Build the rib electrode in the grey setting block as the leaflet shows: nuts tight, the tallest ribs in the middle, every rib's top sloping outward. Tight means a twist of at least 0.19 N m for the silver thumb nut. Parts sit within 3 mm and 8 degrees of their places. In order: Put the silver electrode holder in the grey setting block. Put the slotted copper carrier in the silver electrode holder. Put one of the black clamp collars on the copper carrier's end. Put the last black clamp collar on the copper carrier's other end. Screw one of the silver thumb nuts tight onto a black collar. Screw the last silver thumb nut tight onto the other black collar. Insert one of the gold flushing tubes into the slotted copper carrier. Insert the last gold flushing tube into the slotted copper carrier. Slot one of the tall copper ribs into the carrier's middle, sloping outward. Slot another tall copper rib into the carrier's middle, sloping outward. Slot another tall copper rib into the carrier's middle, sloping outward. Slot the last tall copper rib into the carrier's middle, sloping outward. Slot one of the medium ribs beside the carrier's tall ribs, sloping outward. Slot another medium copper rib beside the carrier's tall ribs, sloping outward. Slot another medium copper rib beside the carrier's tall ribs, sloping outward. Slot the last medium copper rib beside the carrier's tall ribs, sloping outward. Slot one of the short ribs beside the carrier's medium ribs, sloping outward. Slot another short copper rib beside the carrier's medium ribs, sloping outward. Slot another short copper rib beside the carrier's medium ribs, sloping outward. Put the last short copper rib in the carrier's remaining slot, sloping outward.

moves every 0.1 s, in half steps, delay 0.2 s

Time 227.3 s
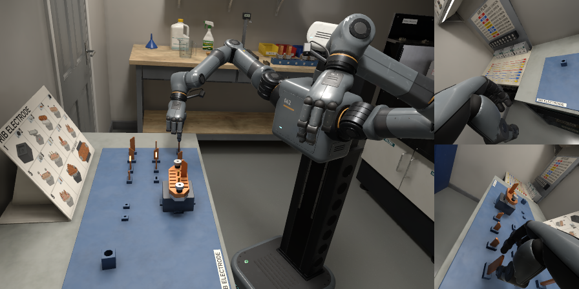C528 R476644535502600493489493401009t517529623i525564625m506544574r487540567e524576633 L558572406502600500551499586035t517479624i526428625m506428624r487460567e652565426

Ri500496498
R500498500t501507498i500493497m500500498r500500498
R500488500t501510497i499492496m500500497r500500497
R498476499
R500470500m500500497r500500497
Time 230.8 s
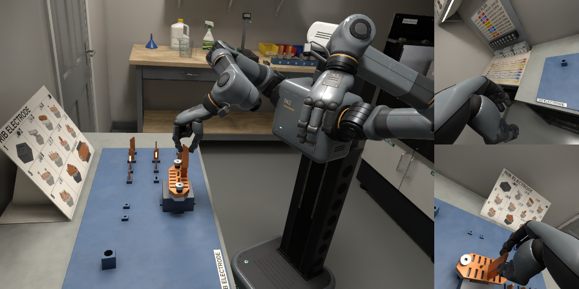C528 R490614453496600499401496517005t516531623i525559625m506545563r487542557e510566542 L558572406502600500551499586035t517479624i526428625m506428624r487460567e652565426

R501526498
hold
hold
hold
hold
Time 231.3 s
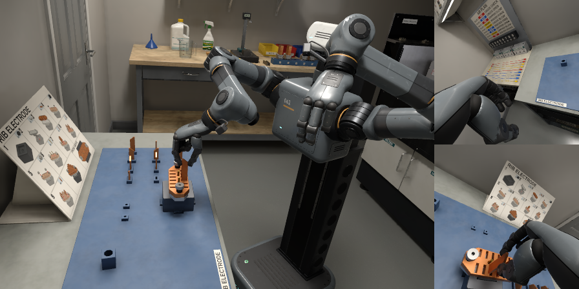C528 R490622453496600499402496517005t516531623i525559625m506545563r487542557e509568541 L558572406502600500552499586035t517479624i526428625m506428624r487460567e652565426

R501502503
R499504506500498500500
R498504508500496500500
R500506509502496501500
R499508506502496501500
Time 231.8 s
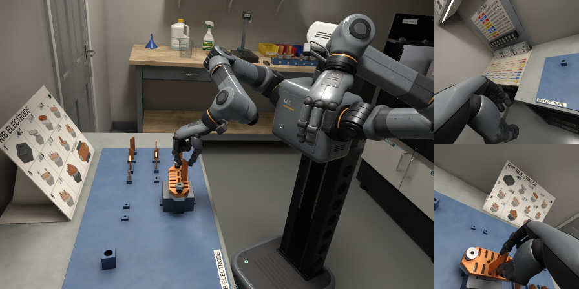C528 R490623454496600499401496516005t516531623i525559625m506545563r487542557e508568543 L558572406502600500552499586035t517479624i526428625m506428624r487460567e652565426

R499508502
R500510500
R502510501
R502510501
R500510500
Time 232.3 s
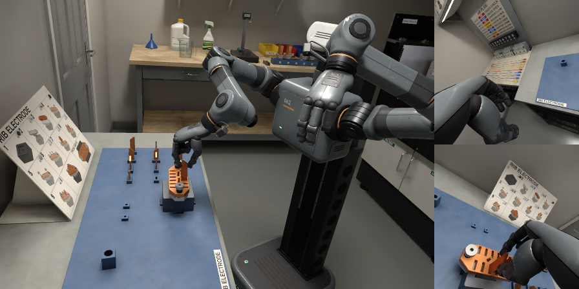C528 R489625455495600499401495514005t516531623i525559625m506545563r487542557e507569543 L558572406502600500551499586035t517479624i526428625m506428624r487460567e652565426

R500508500
hold
hold
Rt502505499i500496499
Rt500501500i500499500
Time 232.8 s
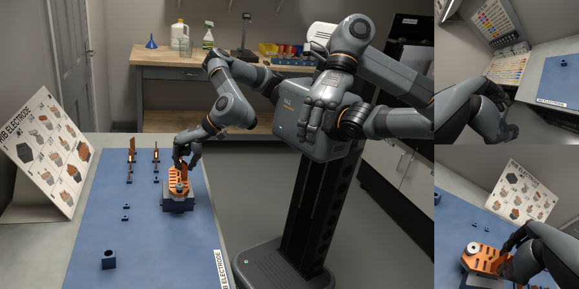C528 R490627455495600499401495514005t516531623i525559625m506545563r487542557e507570543 L558572406502600500551499586035t517479624i526428625m506428624r487460567e652565426

Rt500499500i500501500
Rt500498500i500501500
Rt500498500i500502500
Rt500497500i500503500
Rt500497500i500503500
Rt500498500i500503500m500499503r500499502
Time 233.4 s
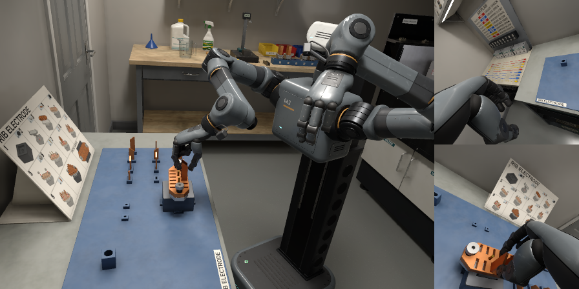C528 R489627455495600499401496514009t516528624i525562625m506545563r487542557e507570543 L558572406502600500551499586035t517479624i526428625m506428624r487460567e652565426

Rm500499507r500499505
Ri500502500m500498507r500498506
R500490500t501500500m500500506r500499506
R500470500m500500505r500499505e506482501
R495454509500492500500m500501504
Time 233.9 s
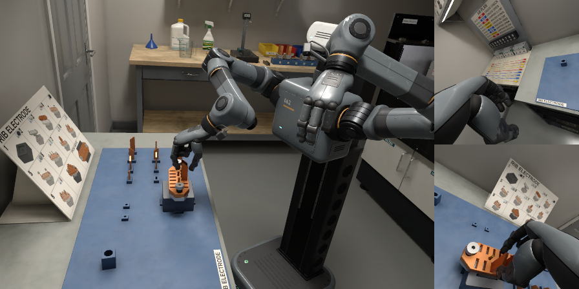C528 R489626455495600499401496514012t517526624i525566625m506543572r487540564e507570543 L558572406502600500552499586035t517479624i526428625m506428624r487460567e652565426

R485450524500476500500r500500502
R473466538499462497500
R465492549500450496500
R461512556502444496500
R461518556502442496500e475512602
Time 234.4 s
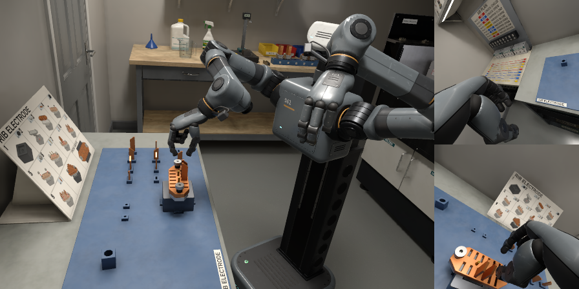C528 R483618463497600498402497482013t517526624i525566625m506544575r487540566e502566558 L558572406502600500552499586035t517479624i526428625m506428624r487460567e652565426

R464520556502444496500e483514600
R464520556502444496500e491518595
R462520555504442497500
R461520556504442497500
R461520556504442497500
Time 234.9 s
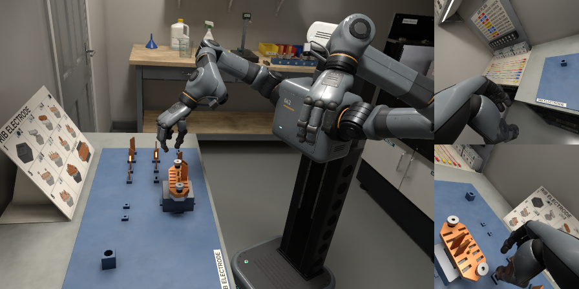C528 R474623477500600500421500439013t517526624i525566625m506544575r487540566e498570584 L558572406502600500552499586035t517479624i526428625m506428624r487460567e652565426

R462520555504442497500
R463518553504444497500
R463518553503444499500
R467530550503446499500
R469548545504452500500
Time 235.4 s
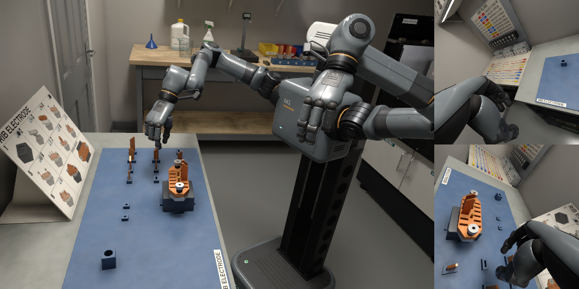C528 R464628492500600503464503407013t517526624i525566625m506544575r487540566e500575599 L558572406502600500552499586035t517479624i526428625m506428624r487460567e652565426

R479560532503466499500e495520504
R491560513502484501500
R498544504
hold
R502502501500500500500
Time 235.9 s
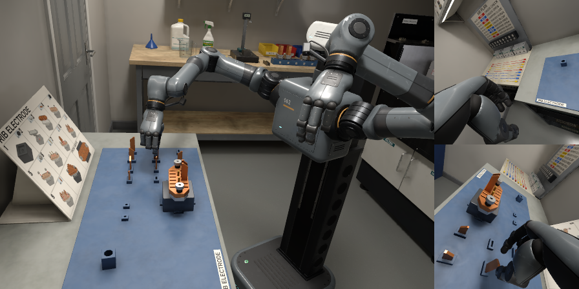C528 R459642498499600505488505401013t517526624i525566625m506544575r487540566e499581601 L558572406502600500551499586035t517479624i526428625m506428624r487460567e652565426

hold
hold
R500514500t500505500i500495500
R500526500
R500520500t500505500i500494500
Rt500505500i500494500
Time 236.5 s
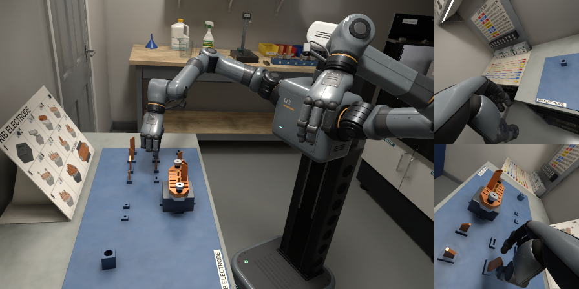C528 R460644498499600505488505401010t517528624i525564625m506544575r487540566e498582601 L558572406502600500551499586035t517479624i526428625m506428624r487460567e652565426

R500500500t500502499i500497499
R500498500t501506498i500494497m500500499r500500499
R500488500t501509497i499491496m500500497r500500497
R500476500i499492497
R500470500m500500497r500500497
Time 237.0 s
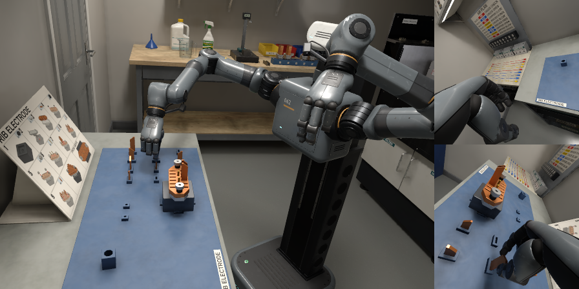C528 R459645498499600505488505401005t517531623i525560625m506544574r487540566e498582601 L558572406502600500551499586035t517479624i526428625m506428624r487460567e652565426

R500474500m500500497r500500497
R500484500t502508498m500500497
Rm500500497r500500497
hold
Rm500500497r500501497
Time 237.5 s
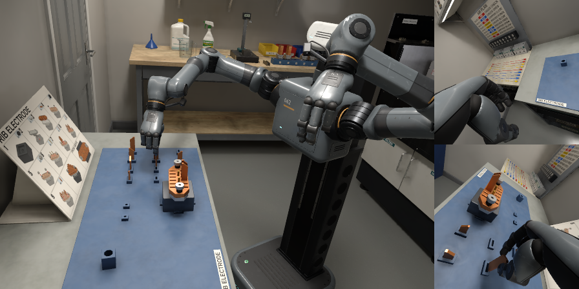C528 R459639498499600505488505401004t516531623i525560624m506544569r487540561e499580601 L558572406502600500552499586035t517479624i526428625m506428624r487460567e652565426

R503494499
R505468491500510500500
R509440480500520500500t503508498m500500497r500501499e505472491
R516436465500534500500e503466481
R522448455502546501500e502466471
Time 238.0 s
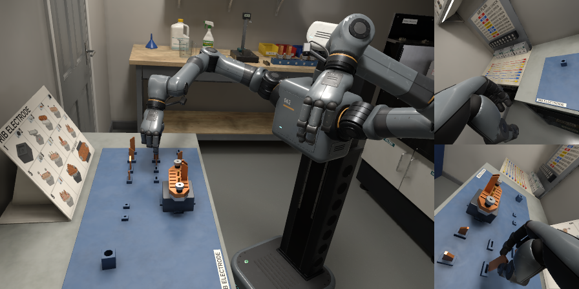C528 R460635497500600505483505402004t516531623i525560624m506544566r487541558e499578600 L558572406502600500551499586035t517479624i526428625m506428624r487460567e652565426

R523462449502550501500m500501499r500501499
R521472448503552499500
R521478448501552498500
R523480449500552500500
R523484449502552501500
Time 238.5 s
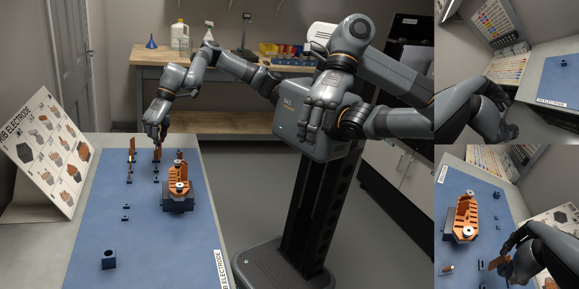C528 R465624485503600507444507418005t517531623i525560624m506545563r486543557e499571589 L558572406502600500551499586035t517479624i526428625m506428624r487460567e652565426

R523484449502552501500
R523484449500552500500e509478423
R523484449501552498500e513478419
R522486450501552498500e517484416
R524484450500552500500
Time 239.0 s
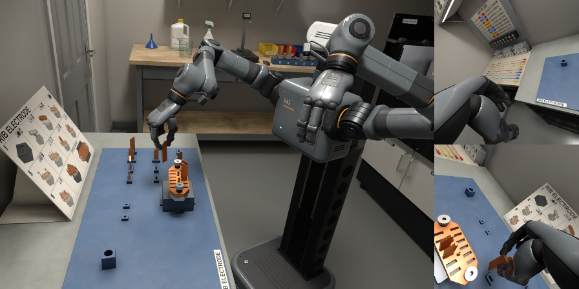C528 R472619469507600505409509458005t517531623i525560624m506545563r486543556e500566570 L558572406502600500551499586035t517479624i526428625m506428624r487460567e652565426

R524486450500552500500
R523486449501550498500
R521496452501548498500
R521508457500544500500
R512526473500530500500
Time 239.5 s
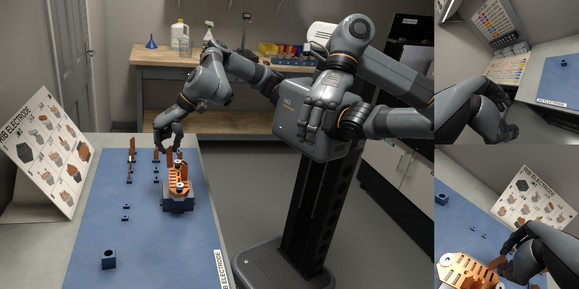C528 R478616457510599502401510501005t517531623i525560624m506545563r486543556e508565546 L558572406502600500551499586035t517479624i526428625m506428624r487460567e652565426

R504536488500512500500e510512476
R500526500
R501508503500500500500
hold
hold
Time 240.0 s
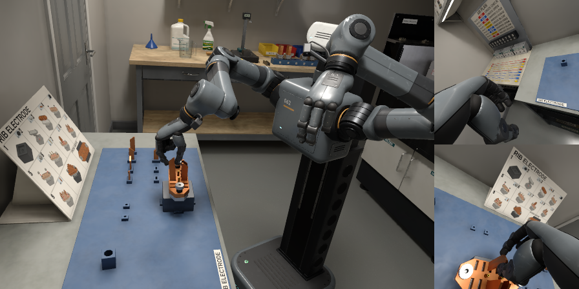C528 R480622452511599501402510519005t517531623i525560624m506545563r486543556e511568539 L558572406502600500552499586035t517479624i526428625m506428624r487460567e652565426

hold
hold
R499500502
R500502504502496501500
R501506507
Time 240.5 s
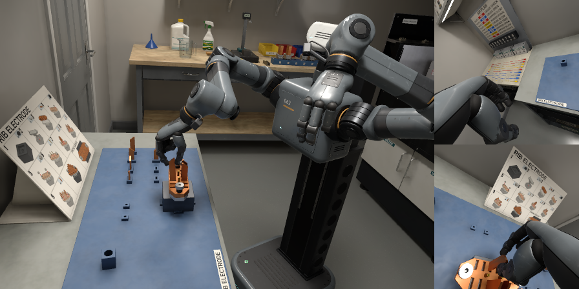C528 R480622452511599501402510519005t517531623i525560624m506545563r486543556e511568539 L558572406502600500552499586035t517479624i526428625m506428624r487460567e652565426

R501508507503496504500
R500508504
R502506501501498503500
R502508501
R502508501499500502500
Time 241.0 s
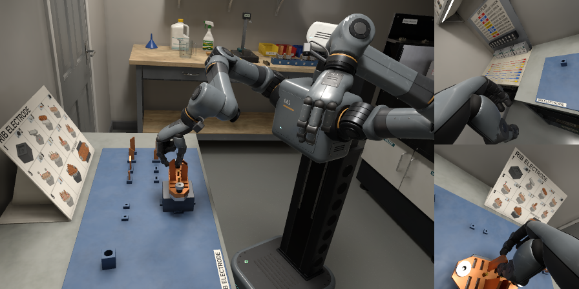C528 R480624453508600503402508516005t517531623i525560624m506545563r486543556e510568540 L558572406502600500552499586035t517479624i526428625m506428624r487460567e652565426

R502508501498500504500
R502508501
R502508501501500503500
hold
hold
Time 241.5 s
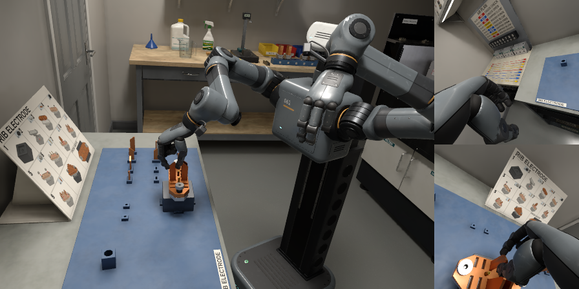C528 R481626453506600502401506516005t517531623i525560624m506545563r486543556e509569540 L558572406502600500551499586035t517479624i526428625m506428624r487460567e652565426

hold
Rt501506498i499494498
R497498501t501502500i500498500
Rt500499500i500501500
R498498499t500499500i500501500
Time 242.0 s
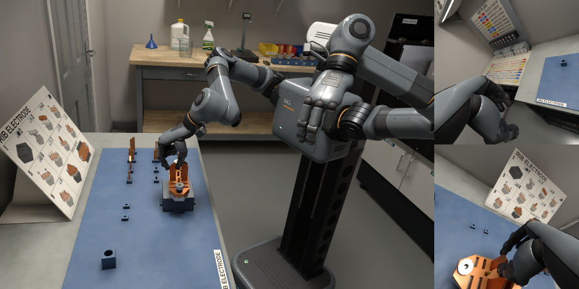C528 R480626453506600502401505516006t517531623i525561625m506545563r486543556e510569540 L558572406502600500551499586035t517479624i526428625m506428624r487460567e652565426

R498498499t500498500i500502500
R497492501t500498500i500503500
R497478501t500498500
R498462504
R487452520t501499500
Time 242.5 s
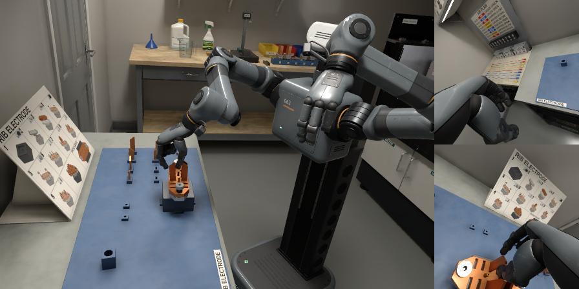C528 R480624453506600502401505516011t516527624i525564625m506545563r486543556e510568540 L558572406502600500551499586035t517479624i526428625m506428624r487460567e652565426

R473454542i500501500m500500502r500499502
R458478566m500499506r500499505e475480564
R448504581498498499500i500501500m500500506r500498506e470486579
R445518586i500501500m500500506r500498506
R444520588m500500506r500499505
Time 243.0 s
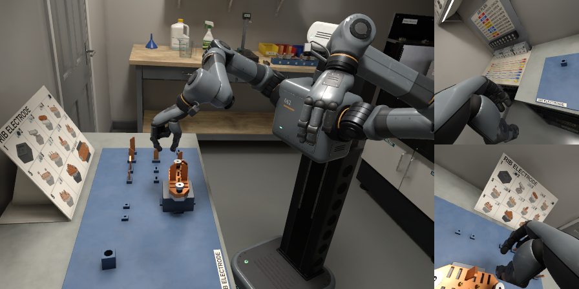C528 R472617466506600502401505515012t517527623i525565625m506544568r487541561e505563553 L558572406502600500551499586035t517479624i526428625m506428624r487460567e652565426

R445520586r500500504
R446518585m500499503e486504578
R448518586500498500500m500500502e492504575
R445518586m500500501e497506575
R445520586
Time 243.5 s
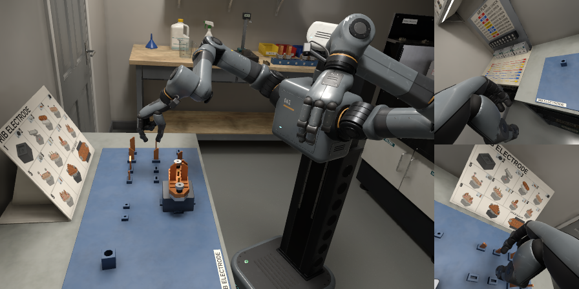C528 R457622489506600501401505514012t517527623i525566625m506544574r487540566e500565575 L558572406502600500551499586035t517479624i526428625m506428624r487460567e652565426

R445518586
R445520586500500500500
R445518586
R446518585499498502500e510508557
R449522584
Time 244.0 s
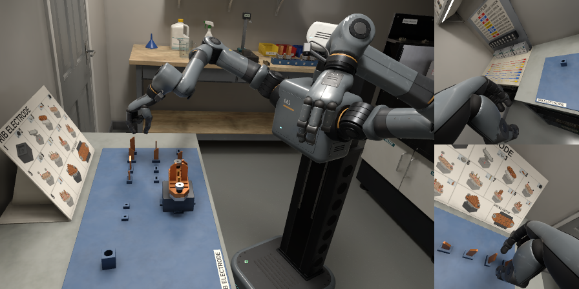C528 R441627512506600501401505513012t517527623i525566625m506544575r487540566e500569594 L558572406502600500552499586035t517479624i526428625m506428624r487460567e652565426

R458536566
R471556546
R485560524500500500500
R495552509
R500530500
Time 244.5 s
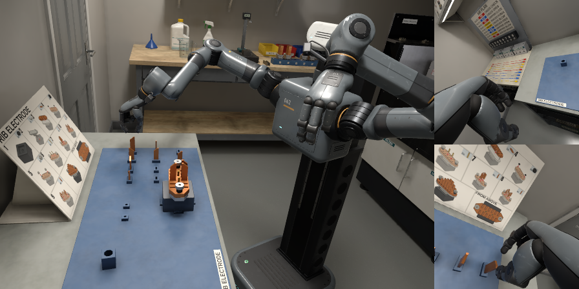C528 R431640528505600500401505513012t517527623i525566625m506544575r487541566e502573602 L558572406502600500552499586035t517479624i526428625m506428624r487460567e652565426

hold
hold
hold
R500500500
R500504500t500503500i500497500
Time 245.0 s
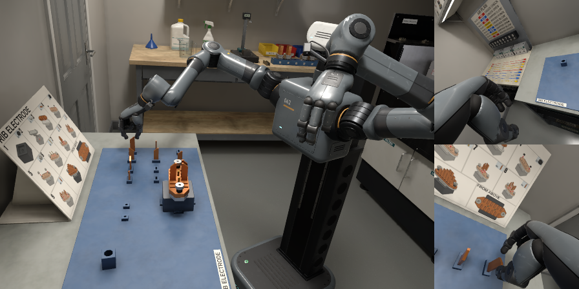C528 R432642528505600500401505513012t517527623i525566625m506544575r487540566e501575602 L558572406502600500551499586035t517479624i526428625m506428624r487460567e652565426

R500516500t500505500i500495500
R500524500
R500516500t500504500i500495500
Rt499500500i500499500
Rt500504499i500496499m500500499r500500499
R500498500t501508497i499493497m500500497r500500497
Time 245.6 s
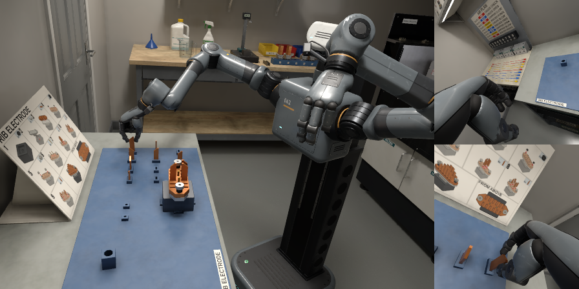C528 R431646528505600500401505513006t517530624i525561625m506544575r487541566e500576602 L558572406502600500551499586035t517479624i526428625m506428624r487460567e652565426

R500488500t501509497i499492497e504492502
R500474500t501509498i499491497m500500497r500500497e504486500
R500470500t502509498m500500497r500500497e505486503
R502474501m500500497
Rm500500497r500500497
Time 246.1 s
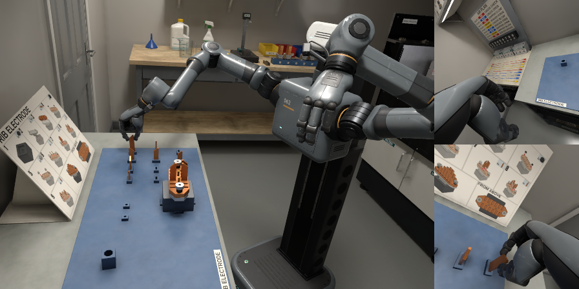C528 R431642528505600500401505513004t516532623i525560625m506544571r487541563e501574602 L558572406502600500552499586035t517479624i526428625m506428624r487460567e652565426

R500496500
Rm500500497r500500497
hold
R501492498
R508464489m500500497r500501499
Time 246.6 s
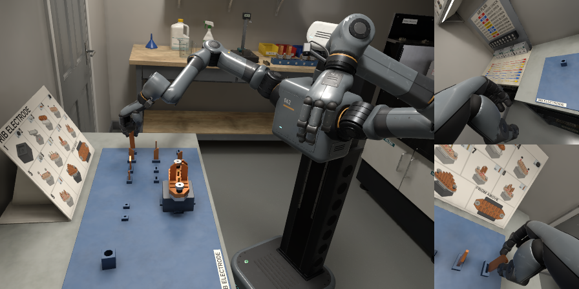C528 R431640528505600500401505513004t516532623i525560625m506544567r487541559e501573602 L558572406502600500551499586035t517479624i526428625m506428624r487460567e652565426

R518440474
R535438451
R547452432m500501499r500501499e496476460
R555466418501502498500
R559478414501504498500
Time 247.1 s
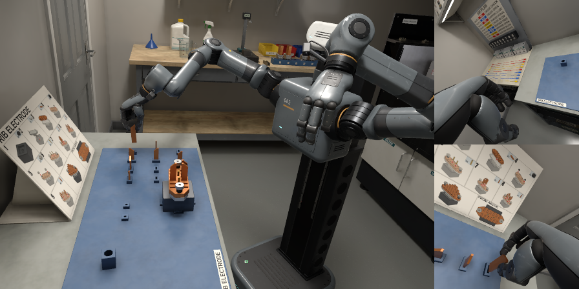C528 R437629520505600500401505513004t516532623i525560625m506544563r487542557e501569598 L558571406502600500551499586035t517479624i526428625m506428624r487460567e652565426

R560482412
R560482412500502500500e496484430
R560482412500502500500e501482426
R560482412500502500500e503488425
R560484412500502500500e507492422
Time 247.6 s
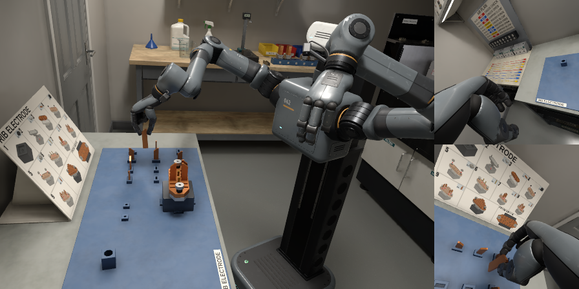C528 R453623497506600501401506515005t516532623i525560625m506545563r486542557e500565580 L558571406502600500551499586035t517479624i526428625m506428624r487460567e652565426

R560484412500502500500e513492421
R562482413e516494418
R562482413500502500500t503509498r500501500e522496416
R559484414e527498415
R555494423500502500500e529504423
